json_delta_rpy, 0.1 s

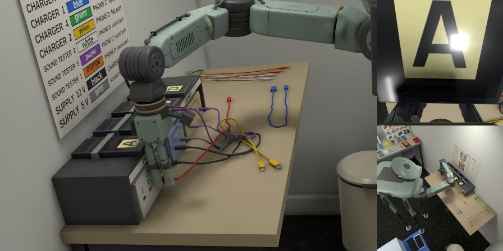R 373 515 850, 0 0 -100, 73 -69 0, 24. Base. Camera -564 892 1360, 83 -40 -38, -49 -86 -17

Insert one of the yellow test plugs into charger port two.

{"arm": {"position": {"x": -0.7, "y": -1.4, "z": 3.0}}}
